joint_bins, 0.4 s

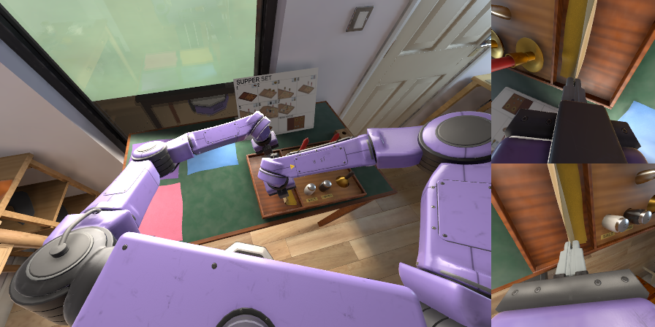R joints 107 17 55 117 60 89 48, 384 -92 89, 13 -31 -94, 35 -87 34, 2. L joints 65 19 103 81 46 84 56, 551 -24 90, 12 -32 -94, -35 87 -34, 2. Torso joints 768. Base. Head 10 58. Camera 118 12 689, 52 9 -85, 17 -99 0

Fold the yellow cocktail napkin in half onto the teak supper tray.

119 111 128 117 126 131 135 7 117 141 130 139 128 116 129 8 128 128 128 128 128 128
